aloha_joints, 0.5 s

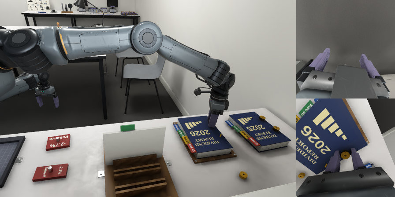R joints -56 110 -49 42 30 56 -132, 202 -884 806, 0 0 -100, 99 -15 0, 35. L joints 16 -8 -22 81 -6 -99 28, 491 44 635, 0 0 -100, 0 -100 0, 94. Torso joints 291. Base. Camera -473 -604 1310, 86 1 -52, 5 -100 5
[0.280, -0.131, -0.377, 1.414, -0.101, -1.723, 0.497, 1.00, -0.977, 1.923, -0.852, 0.730, 0.523, 0.975, -2.301, 0.37, 0.291, 0.000, 0.000, 0.000]

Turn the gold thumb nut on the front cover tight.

[0.280, -0.131, -0.377, 1.414, -0.101, -1.723, 0.497, 1.00, -1.101, 1.903, -0.833, 0.639, 0.709, 0.969, -2.652, 0.37, 0.291, 0.000, 0.000, 0.000]
